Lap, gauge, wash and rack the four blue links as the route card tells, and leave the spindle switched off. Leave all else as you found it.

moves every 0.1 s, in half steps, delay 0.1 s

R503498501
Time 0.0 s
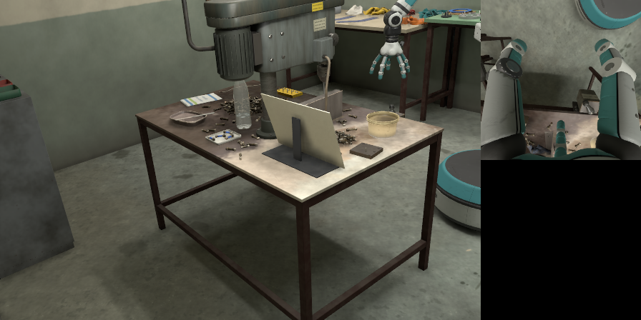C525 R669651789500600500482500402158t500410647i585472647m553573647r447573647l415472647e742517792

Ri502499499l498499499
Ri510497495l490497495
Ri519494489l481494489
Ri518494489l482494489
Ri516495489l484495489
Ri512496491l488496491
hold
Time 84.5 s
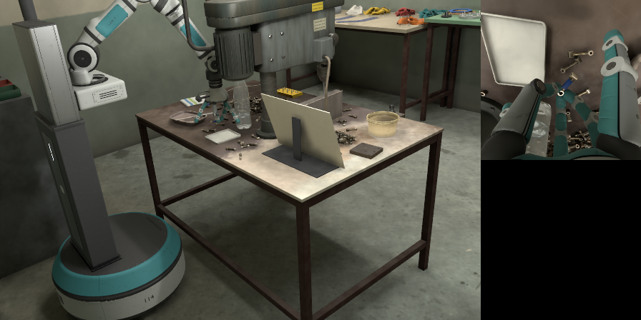C525 R459668726498600498530503595007t500489646i596468642m506509646r493509646l404468642e401524712

R478482592501580496500i498501501r505494496
R479482594501578497500
R480486598501578497500
R484492601501580497500i498501501
R487496604502580499500
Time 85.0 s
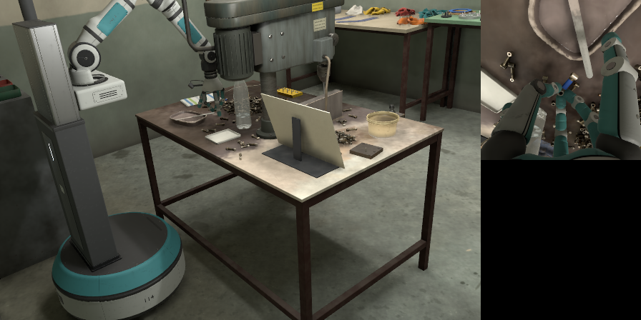C525 R454665749500600498584501555007t500489646i594469643m506509646r493510646l404469642e396522724

R489500605502580499500
R489502605502580499500i498501501
R489502605504580499500
R489504603502582499500
R487508599502584499500
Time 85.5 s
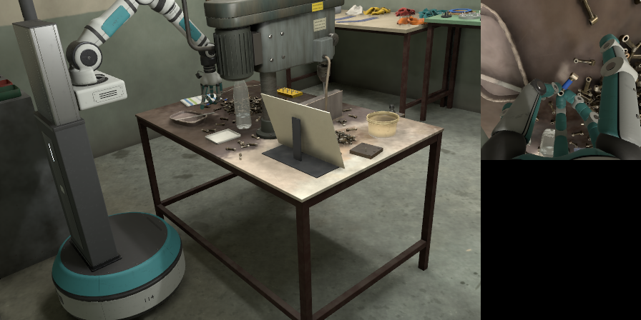C525 R450665782500600499597500474007t500489646i592471644m506509646r493510646l404469642e393529739

R489510597502588499500
R489512592501588497500
R488518584501580497500
R489522573504570499500
R493520549502548499500
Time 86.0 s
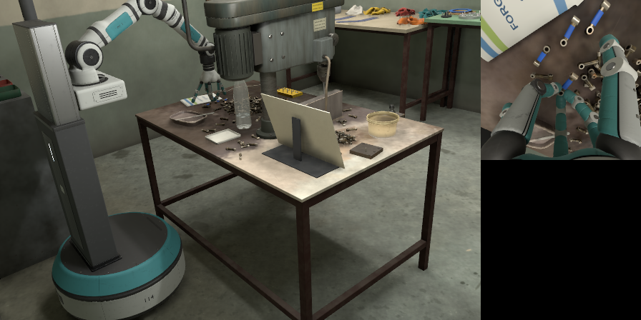C525 R447670808500600499549499413007t500489646i591471644m506509646r493510646l404469642e391540752

R499514522502524499500
R500506506502508499500
hold
hold
hold
hold
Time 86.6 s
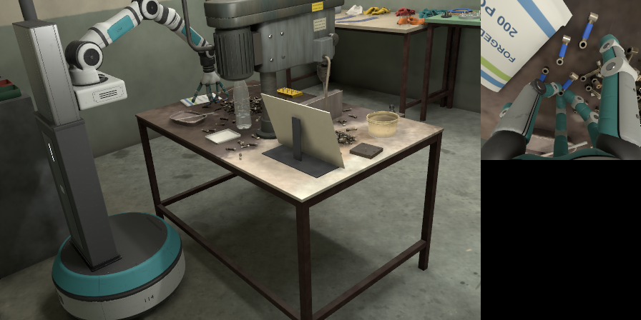C525 R446673813500600500534500406007t500489646i591471644m506509646r493510646l404469642e391546756

hold
R501498496
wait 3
R501504496500502500500
R500512494
R500518494500502500500
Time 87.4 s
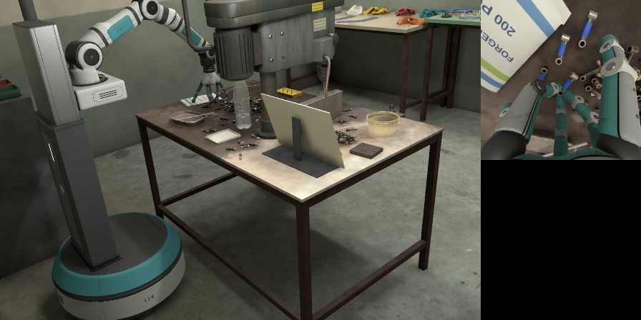C525 R447674813500600500533500406007t500489646i591471644m506509646r493510646l404469642e391546756

R501520496
R501518497
R499514498
R499506498
Rt500507496i499500500m497494497r504495497
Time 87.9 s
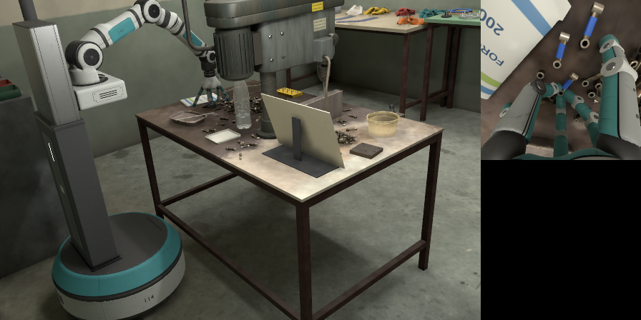C525 R447679812500600499532500405007t500489646i591471644m506509646r493510646l404469642e393550757

Rt500502499m499498499r501498499
Rt500499500i501500500m500501500r500501500
R499500498i501500500m500501500
Rt500499500m500501500r500501500
Rt500499500m501501500r500501500
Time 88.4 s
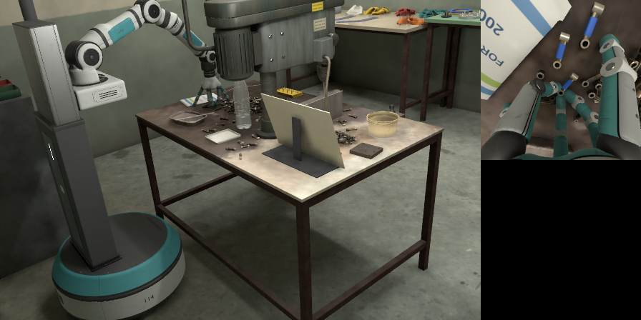C525 R447679812500600500532500405010t500487646i592471644m507510646r492511646l404469642e393550757

Rt500497500m502503500r498503500
Rt500496500m503504500
Rt500495500m503504500r498503500
hold
Rt500497500
Rm501502500
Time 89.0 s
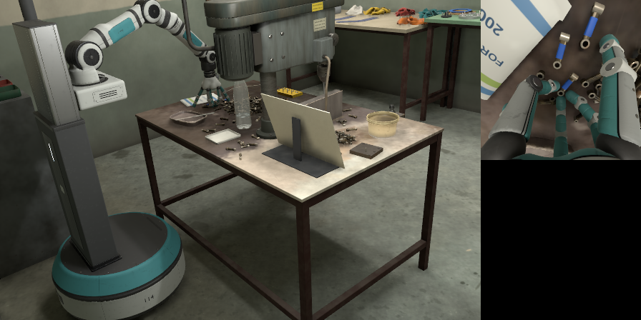C525 R447679812500600500532500405017t500483645i592471644m510514645r491513645l404469642e393550757

Rt500497501i520493486m502502501r499502501l485495489
Rt500502500i519493486m499499500r501499500
Rt500506498i510496493m497496498r502496498l492498494
Rt500509496m495493496r504494496l501500500
Rt500498501i503499497m501501501r498502501l496499497
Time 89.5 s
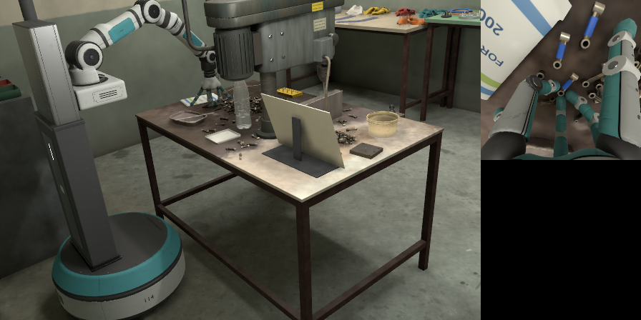C525 R447679812500600500532500405016t500484645i607465635m510514645r491513645l393465634e393550757

Rt500494503
Rt500493504m504505504r496506504l494498495
Rm502503502r498503502
Rl496499496
hold
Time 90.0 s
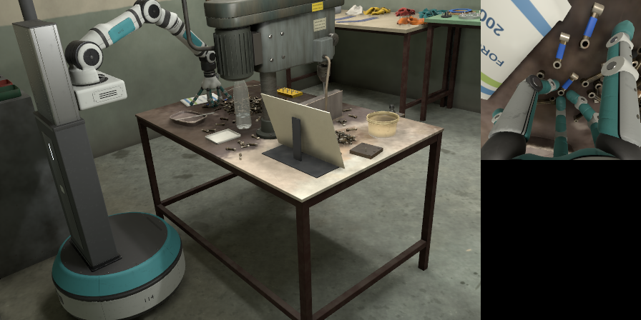C525 R447679812500600500532500405020t500482646i605465636m510515647r489514646l390464632e393550757

R499500496l497499497
R499496496
Rm501501500
Rl496499496
R499494498m500499500
R499486498
R498476494500494500500t500501500
